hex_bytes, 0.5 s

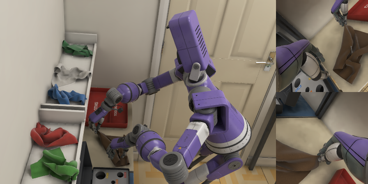R -111 1247 1316, 0 100 0, -87 0 -50, 0, tips 14 45 125, 22 56 127, 4 49 125, -12 47 122. L 15 1207 1107, 0 100 0, 97 0 -24, 30, tips 15 -24 124, 21 -69 126, 4 -69 125, -12 -69 122. Base. Camera 1305, 6 59 80, 100 -9 0

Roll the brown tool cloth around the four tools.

8007FF7E7800800809FFF800800800800800800800800800800800800800800800800800800AFD800800800800800800800800800800800800800800800
